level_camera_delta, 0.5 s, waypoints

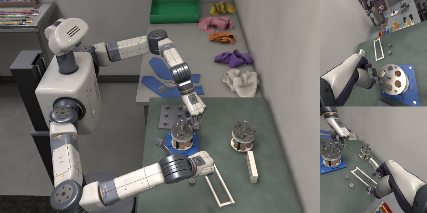R 93 887 703, 2 95 31, 84 -18 51, 23, tips 15 20 124, 15 73 125, 7 44 74, -10 40 66, -22 39 59. L 95 941 984, 0 100 0, -52 0 86, 7, tips 16 -31 124, 16 -62 125, 7 -45 65, -10 -42 58, -22 -41 52. Camera 1069, -3 65 76, 100 4 0

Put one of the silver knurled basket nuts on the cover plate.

R500500500500500500501t500500500i500500501m500500500r500501500l500500500 L500512500500500500493t500494499i501505499m500500500r500500500l501500500
